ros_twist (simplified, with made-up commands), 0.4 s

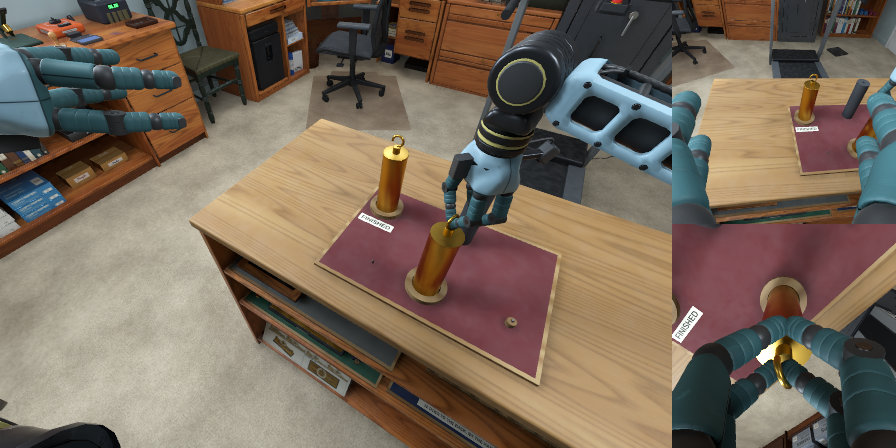R 491 -119 213, 0 -1 -100, -92 -39 0, 0, tips 19 -4 131, 19 8 131, -19 4 130, -19 -9 130. L 403 286 421, 83 -47 -29, -47 -88 7, 112, tips 19 66 131, 19 -66 131, -19 -66 131, -19 66 131. Camera 130 16 562, 66 13 -74, 20 -98 0

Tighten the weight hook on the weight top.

right_twist: {linear: {x: -0.037, y: 0.008, z: 0.001}, angular: {x: 0.02, y: -0.01, z: -2.10}}
right_gripper: {position: 0.000}
right_thumb: {thumb_x: 0.000, thumb_y: -0.004, thumb_z: 0.002}
right_index: {index_x: 0.000, index_y: 0.007, index_z: 0.002}
right_middle: {middle_x: 0.000, middle_y: 0.004, middle_z: 0.002}
right_ring: {ring_x: 0.000, ring_y: -0.003, ring_z: 0.002}
left_twist: {linear: {x: 0.000, y: -0.001, z: 0.000}, angular: {x: 0.00, y: 0.00, z: 0.00}}
left_gripper: {position: 0.112}
left_thumb: {thumb_x: 0.000, thumb_y: 0.000, thumb_z: 0.000}
left_index: {index_x: 0.000, index_y: 0.000, index_z: 0.000}
left_middle: {middle_x: 0.000, middle_y: 0.000, middle_z: 0.000}
left_ring: {ring_x: 0.000, ring_y: 0.000, ring_z: 0.000}
